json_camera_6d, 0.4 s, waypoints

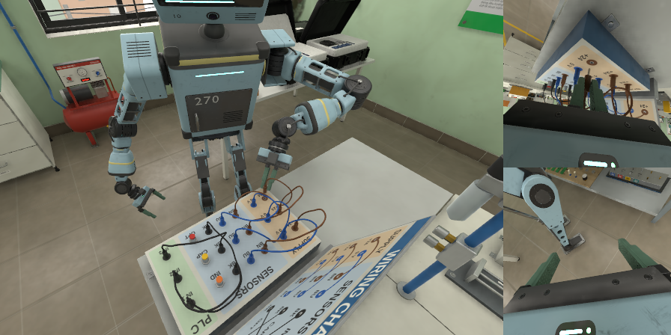R -508 214 1255, 66 59 47, -15 71 -69, 110. L 50 63 787, -29 96 1, 92 28 -26, 12. Base. Camera 1512, 3 -73 -69
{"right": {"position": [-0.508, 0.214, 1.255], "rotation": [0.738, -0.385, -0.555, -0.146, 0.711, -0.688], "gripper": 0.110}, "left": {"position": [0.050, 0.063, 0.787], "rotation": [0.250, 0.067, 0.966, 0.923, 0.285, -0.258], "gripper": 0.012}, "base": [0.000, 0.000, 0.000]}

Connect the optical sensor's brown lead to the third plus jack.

{"right": {"position": [-0.508, 0.214, 1.255], "rotation": [0.738, -0.385, -0.555, -0.146, 0.711, -0.688], "gripper": 0.110}, "left": {"position": [0.052, 0.075, 0.795], "rotation": [0.250, 0.066, 0.966, 0.923, 0.284, -0.259], "gripper": 0.000}, "base": [0.000, 0.000, 0.000]}
